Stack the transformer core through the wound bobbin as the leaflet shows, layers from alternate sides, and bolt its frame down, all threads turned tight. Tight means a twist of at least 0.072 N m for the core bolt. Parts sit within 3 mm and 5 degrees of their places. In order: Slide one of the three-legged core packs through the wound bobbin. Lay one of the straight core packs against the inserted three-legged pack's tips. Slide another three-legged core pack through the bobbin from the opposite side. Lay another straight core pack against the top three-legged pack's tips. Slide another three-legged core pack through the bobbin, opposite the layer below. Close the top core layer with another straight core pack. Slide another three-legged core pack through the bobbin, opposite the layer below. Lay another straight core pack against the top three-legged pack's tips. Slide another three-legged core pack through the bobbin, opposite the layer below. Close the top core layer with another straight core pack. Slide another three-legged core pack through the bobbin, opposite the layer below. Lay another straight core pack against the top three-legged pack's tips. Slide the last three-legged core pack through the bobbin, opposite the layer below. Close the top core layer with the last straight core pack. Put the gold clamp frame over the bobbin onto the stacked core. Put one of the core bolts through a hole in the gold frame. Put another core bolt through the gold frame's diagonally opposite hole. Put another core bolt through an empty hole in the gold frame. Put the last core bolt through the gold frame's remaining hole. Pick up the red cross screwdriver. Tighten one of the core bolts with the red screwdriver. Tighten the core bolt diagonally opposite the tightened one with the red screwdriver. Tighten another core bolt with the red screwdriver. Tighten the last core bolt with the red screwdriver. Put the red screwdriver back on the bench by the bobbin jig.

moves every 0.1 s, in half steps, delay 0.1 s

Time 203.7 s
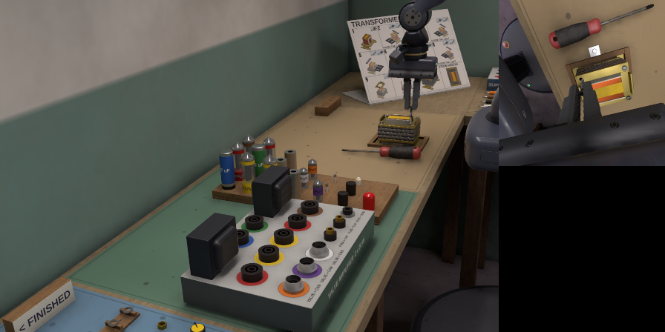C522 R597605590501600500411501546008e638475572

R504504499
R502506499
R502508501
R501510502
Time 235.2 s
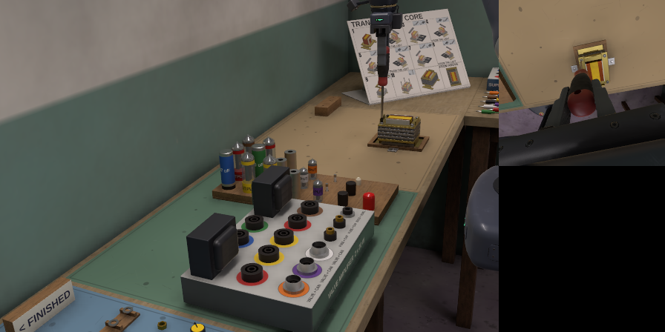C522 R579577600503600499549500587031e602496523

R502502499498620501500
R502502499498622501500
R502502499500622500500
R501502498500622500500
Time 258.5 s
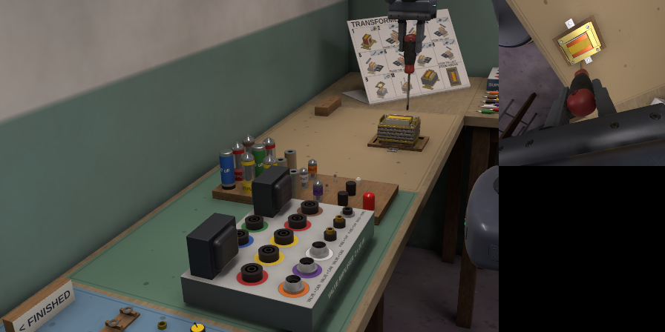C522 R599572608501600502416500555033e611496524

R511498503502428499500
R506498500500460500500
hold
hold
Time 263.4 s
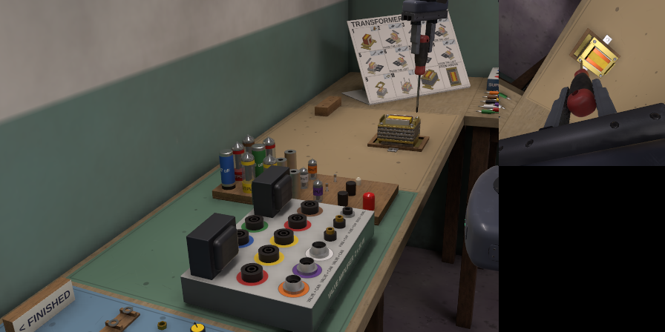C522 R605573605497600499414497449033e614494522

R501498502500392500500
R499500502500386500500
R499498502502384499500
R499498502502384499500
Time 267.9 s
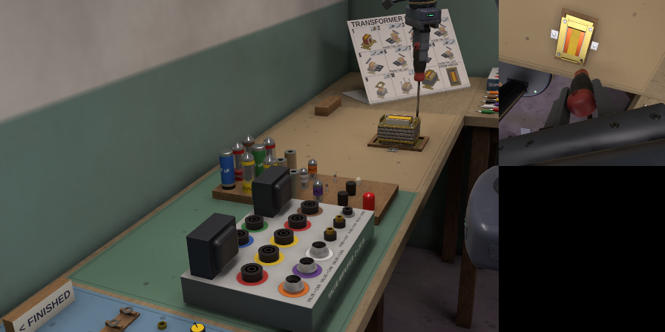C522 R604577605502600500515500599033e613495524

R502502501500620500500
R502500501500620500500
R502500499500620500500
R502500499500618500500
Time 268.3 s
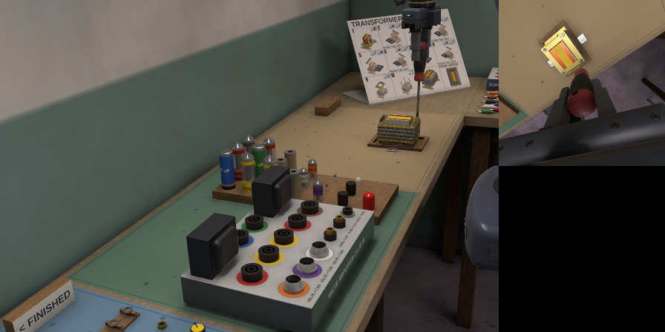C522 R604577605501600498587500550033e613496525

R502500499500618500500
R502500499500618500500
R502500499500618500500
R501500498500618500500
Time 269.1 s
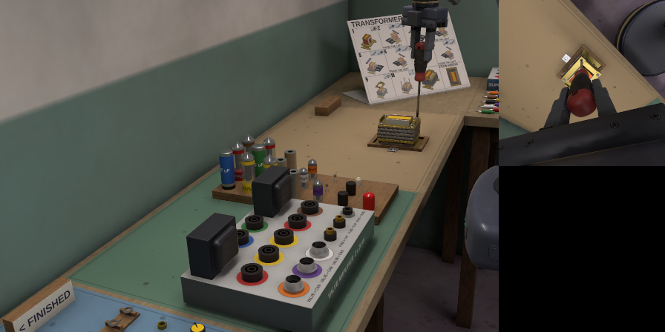C522 R605577605497600499531500405033e614495524

R501500498498620501500
R501500498498618501500
R499500496499618498500
R497500497499620498500
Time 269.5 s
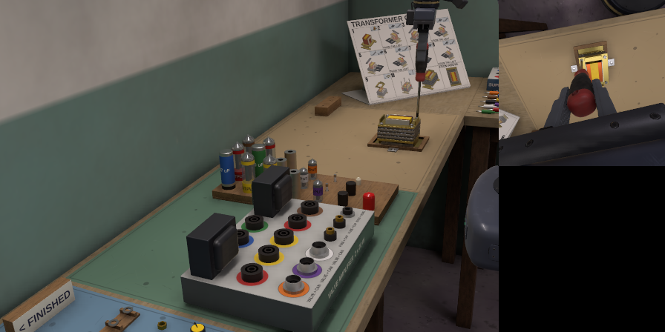C522 R605577605497600501455499411033e614494523

R499500498498612501500
R502500499498568501500
R499500498500524500500
R499500498
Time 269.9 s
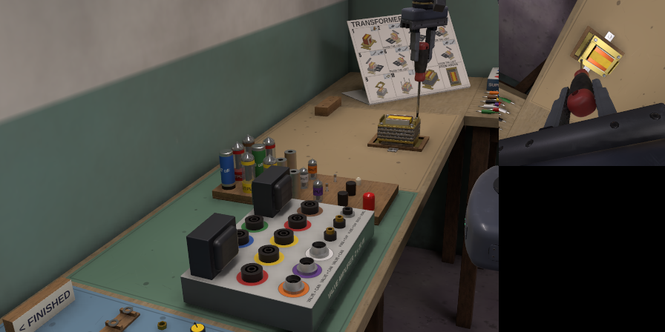C522 R605577605499600502406499466033e614494522

hold
R502500499500492500500
R502494499500454500500
R502488499500412500500
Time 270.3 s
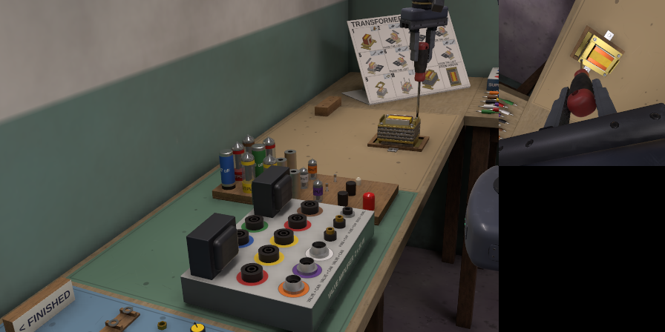C522 R605577604499600502407500464033e614494522

R502488499501392498500
R499494498502388499500
R499498498500388500500
R500498500500388500500
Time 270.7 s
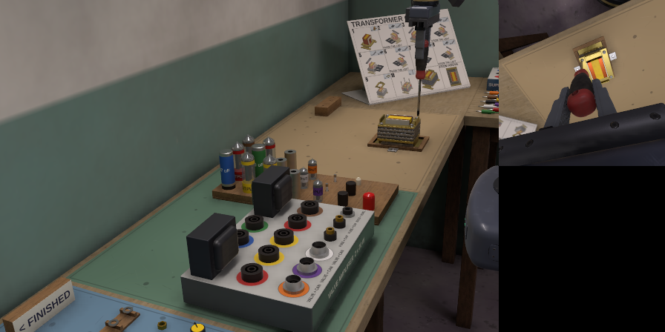C522 R605576605498600500465500406033e614494523

R500498500502388499500
R500498500502390499500
R500498500500390500500
R500498500500388500500
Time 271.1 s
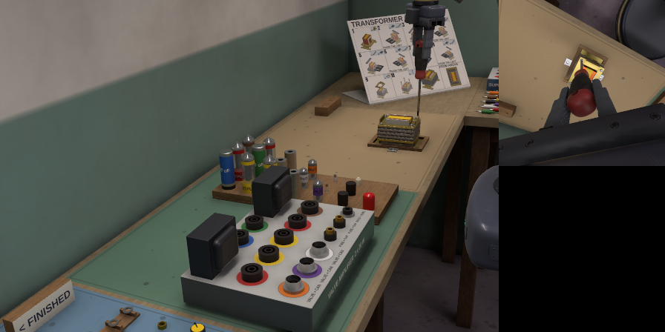C522 R605576605498600499536500407033e614495524

R499500498502386499500
R498500499502386499500
R498498499500388500500
R499498498499388498500
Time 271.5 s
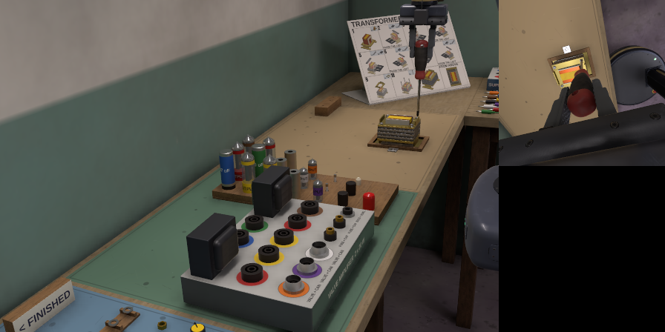C522 R605576605499600498594500465033e614496524

R499506498502388499500
R499510498502404499500
R501508498500480500500
R502502499500564500500
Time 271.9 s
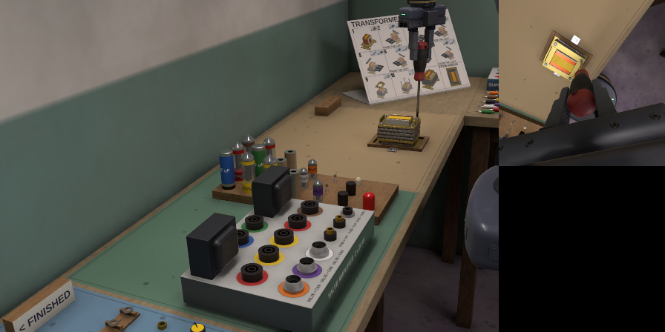C522 R604577605501600498590500543033e613496525

R502502499500606500500
R502502499500614500500
R502502499500614500500
R502502499500612500500
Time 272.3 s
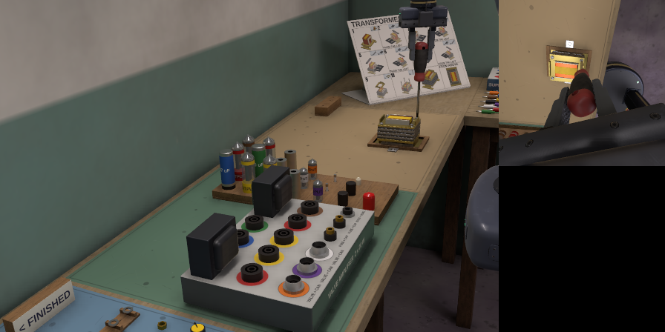C522 R605577605500600498598500481033e614496525

R501502498500614500500
R501502498500614500500
R501502498500614500500
R501502498500614500500
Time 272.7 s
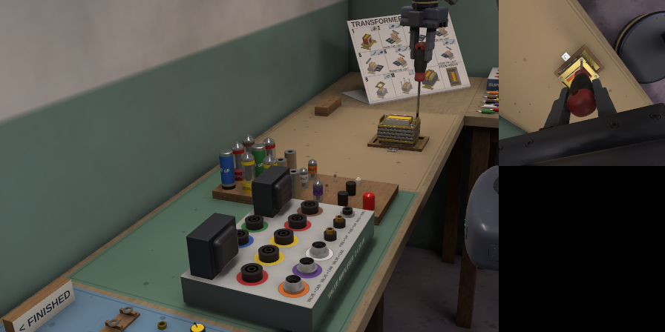C522 R605577605498600499552500414033e614496524

R501502498500616500500
R501502498500614500500
R499502498500614500500
R499502498500614500500
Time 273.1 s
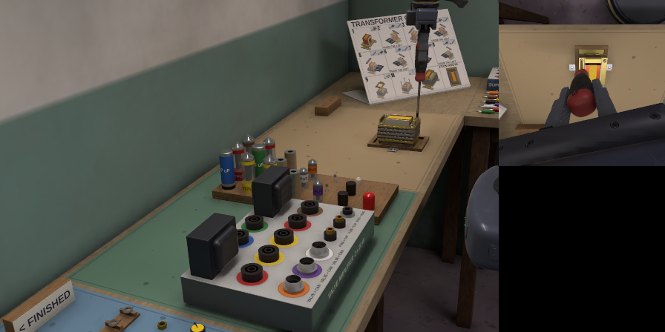C522 R605577605497600501461500408033e614494523

R499502498500614500500
R499502498500606500500
R499502498500566500500
R499502498500526500500
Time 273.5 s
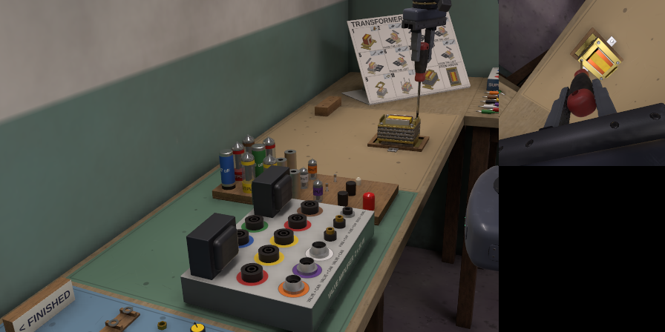C522 R605577604499600502410500456033e614494522

hold
hold
R502494499500450500500
R502488499499400498500
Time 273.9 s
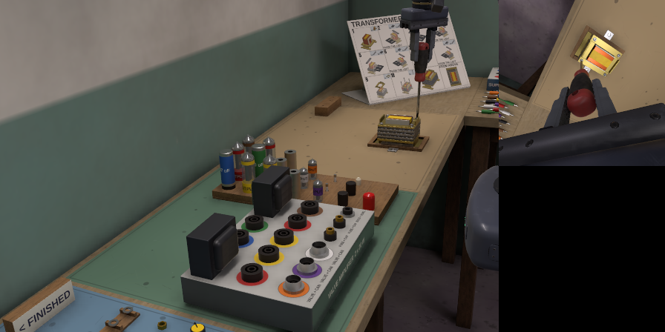C522 R605577604499600502406500466033e614494522

R502488499501382498500
R500494500502382499500
R500498500500380500500
R500500500500380500500
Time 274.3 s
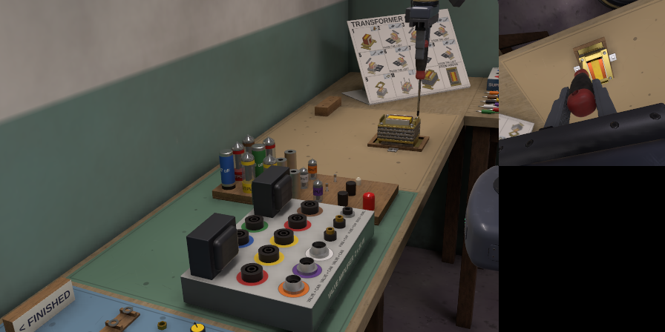C522 R605576605498600501470500405033e614495523

R500498500500380500500
R499498498500380500500
R499498498502380499500
R500498500502378499500
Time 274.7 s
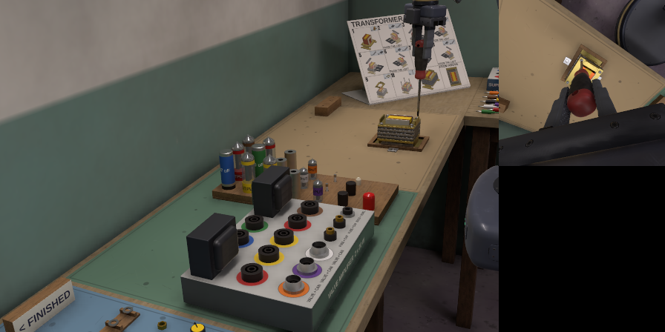C522 R605576605498600498556499417033e614495524

R500498500500380500500
R498500499500380500500
R498500499502382499500
R499498498502382499500
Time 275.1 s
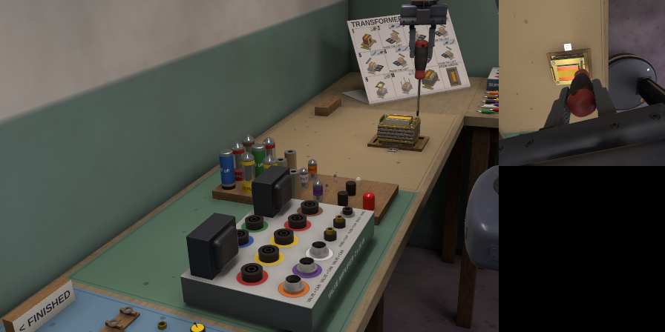C522 R605576605500600497598500482033e614496525

R499498498501382498500
R499498498501380498500
R499498496500380500500
R499498496500380500500
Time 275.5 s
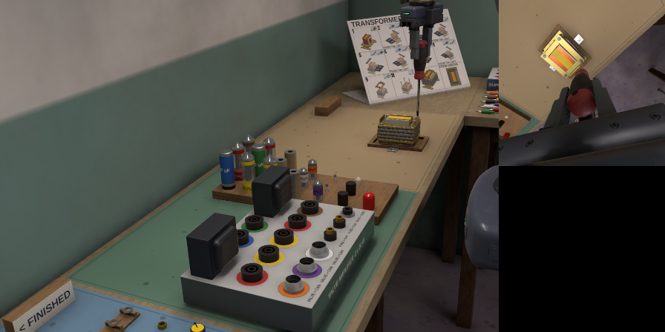C522 R604576605502600499576499564033e613496524

R499498498502380499500
R501498498502380499500
R501504496502380499500
R501510498502396499500
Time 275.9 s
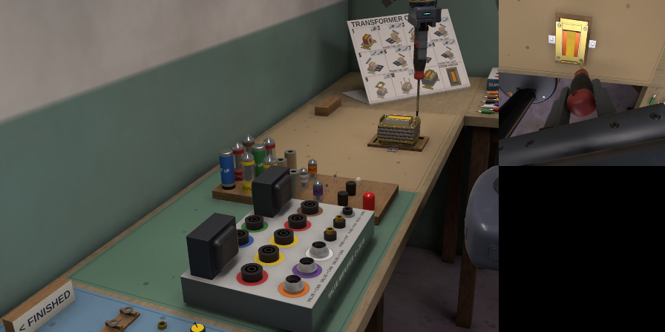C522 R604576605502600500497500600033e613495523

R499508498500480500500
R500504500500570500500
R500502500500612500500
R500502500500620500500
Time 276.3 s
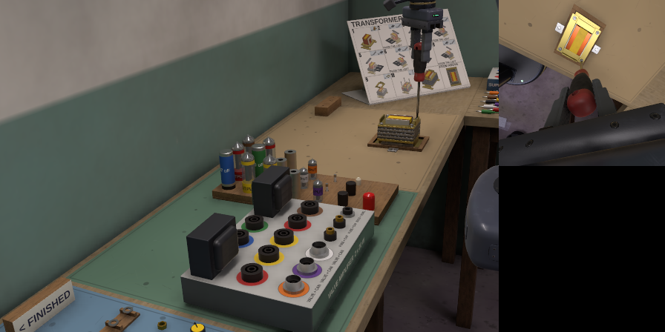C522 R604577605502600501479500598033e613495523

R501502502500620500500
R502502501500622500500
R502502499500624500500
R502502499500622500500
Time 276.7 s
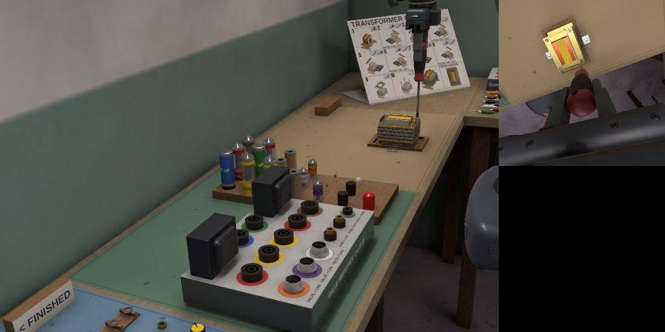C522 R604578605502600498572500570033e613496525

R502502499500620500500
R502502499500622500500
R502502499500624500500
R504502499500624500500
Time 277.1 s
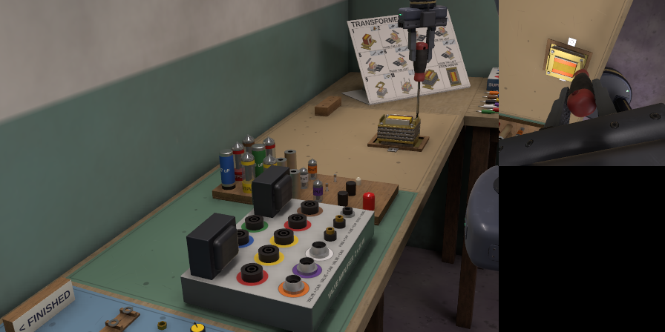C522 R604578605500600498600500500033e613496525

R504502499500622500500
R501502498500622500500
R501502498500622500500
R501502498500624500500
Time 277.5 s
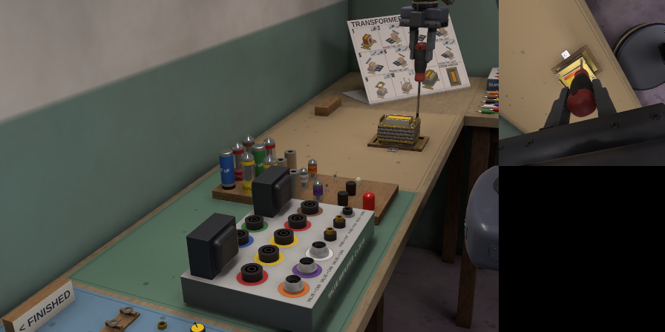C522 R605578605498600499552500415033e614495524

R501502498500620500500
R499502498498622499500
R499502498498622501500
R499502498500620500500
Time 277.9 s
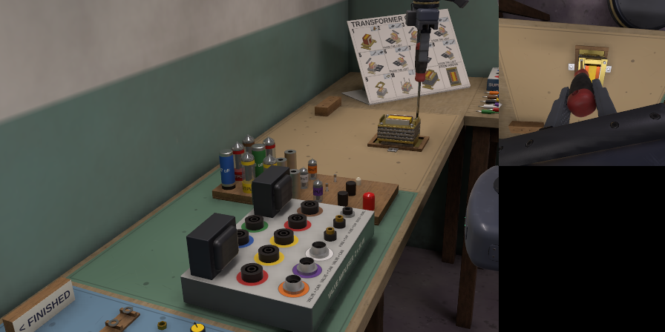C522 R605578605498600500465499406033e614495523

R499502496500620500500
R499502498500612500500
R499502498500572500500
hold
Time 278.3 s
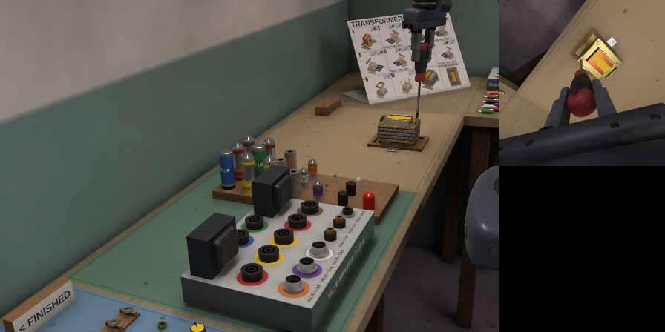C522 R605578604498600502408499462033e614494522

hold
hold
R500494500499452498500
R502488499499402498500
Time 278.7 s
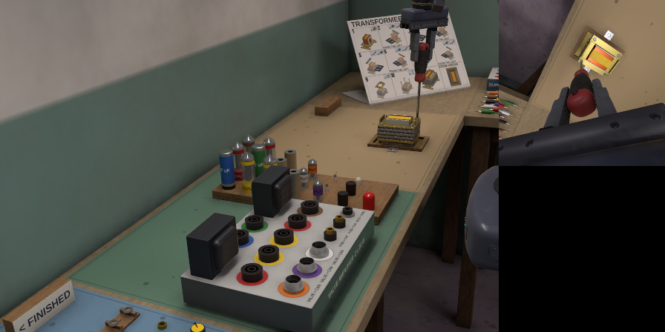C522 R605578604499600502408500462033e614494522

R502490499502384499500
R502494499502380499500
R500498500500380500500
R500498500500380500500
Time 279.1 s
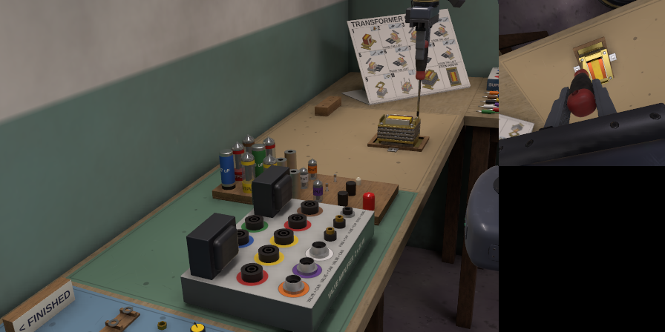C522 R605576605498600501460500409033e614494523

R500498500500380500500
R499498498502380499500
R498500499502380499500
R498498499500380500500
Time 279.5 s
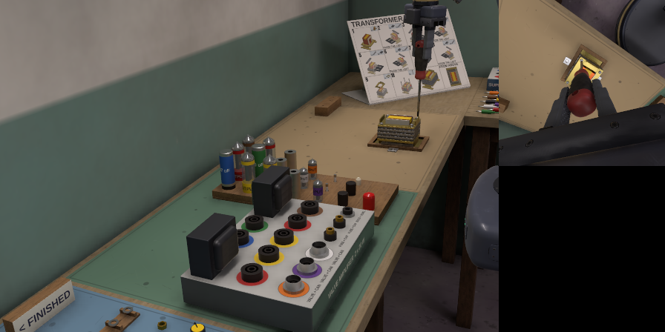C522 R605576605498600499546500411033e614495524

R500498500500380500500
R500498500502380499500
R499498498502380499500
R499498498501380498500
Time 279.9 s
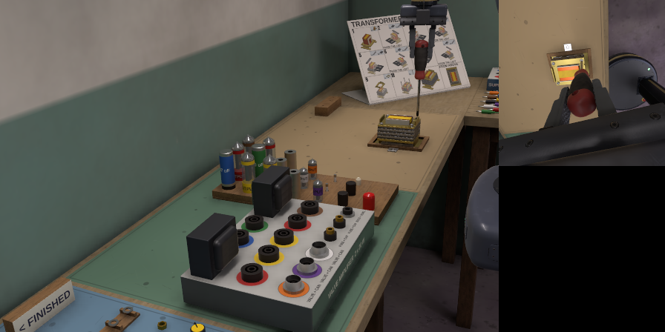C522 R605576605499600498598500480033e614496525

R499500498501380498500
R497500497500380500500
R499498496500382500500
R499498498502380499500
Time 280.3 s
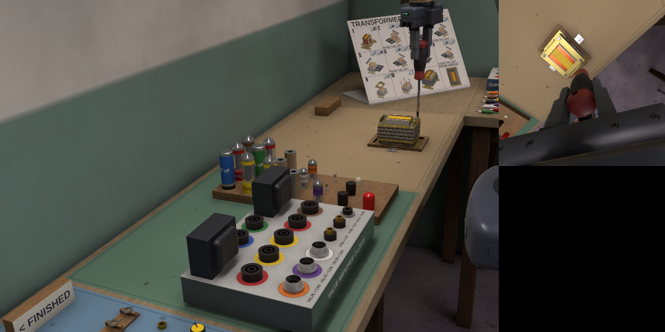C522 R604576605502600498576500565033e613496524

R499498498502380499500
R501498496502380499500
R501504496502380499500
R501510498502396499500
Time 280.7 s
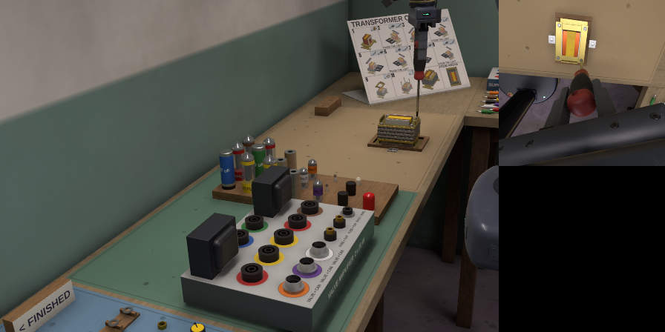C522 R604576605502600500497500600033e613495523

R500508500499480498500
R500502500500570500500
R500502500500612500500
R500502500500620500500
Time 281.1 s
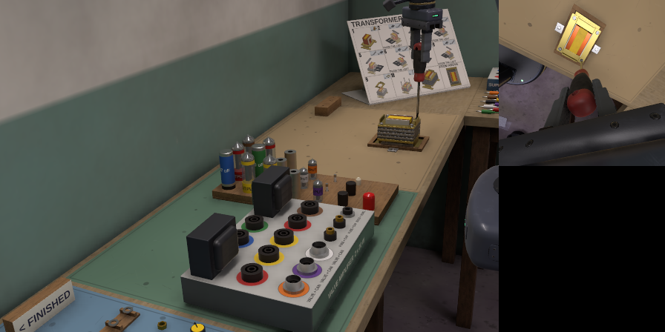C522 R604578605502600500490500599033e613495524

R501502502500622500500
R502502499500622500500
R502502499501622502500
R502502499500622500500
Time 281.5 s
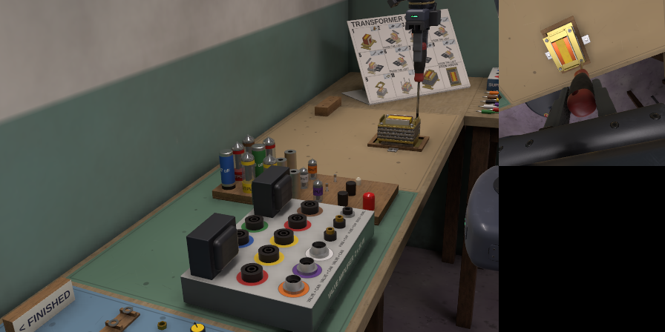C522 R604578605502600498571500570033e613496525

R502502499500622500500
R502502499500620500500
R504502499500620500500
R502502499500622500500
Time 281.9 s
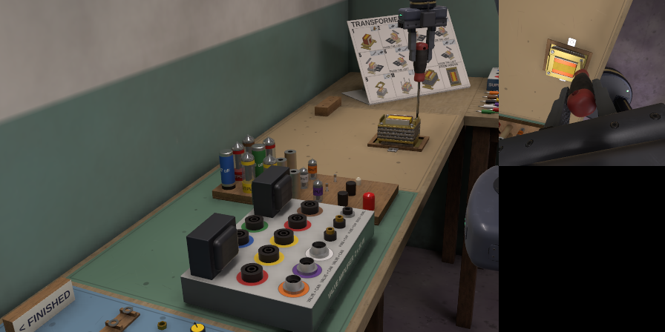C522 R605578605500600498600500500033e613496525

R502502499500624500500
R502502499500622500500
R501502498500622500500
R501502498500620500500
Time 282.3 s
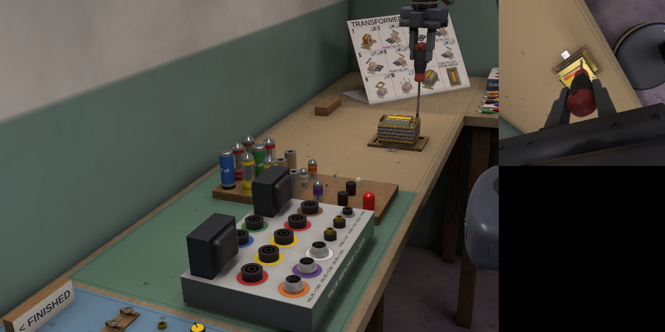C522 R605578605498600498552500415033e614496524

R501502498500620500500
R501502498500622500500
R499502498500622500500
R499502498500620500500
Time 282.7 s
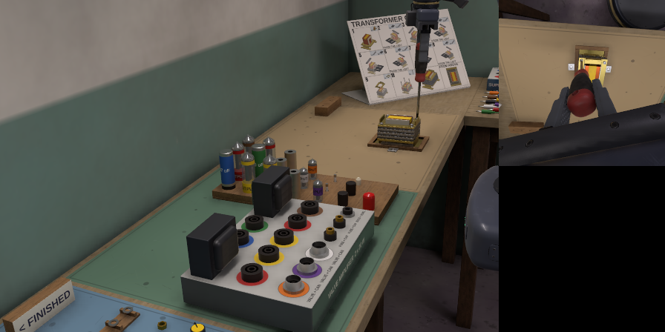C522 R605578605497600500476500403033e614495523

R499502498500622500500
R499502498500614500500
R499502498500572500500
hold
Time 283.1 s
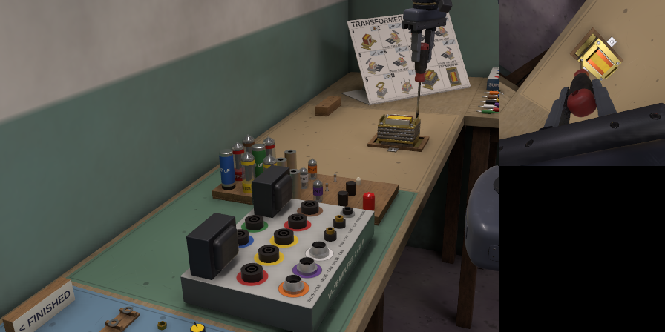C522 R605578604498600502410499456033e614494522

R500502500499506498500
hold
hold
R501494498500450500500
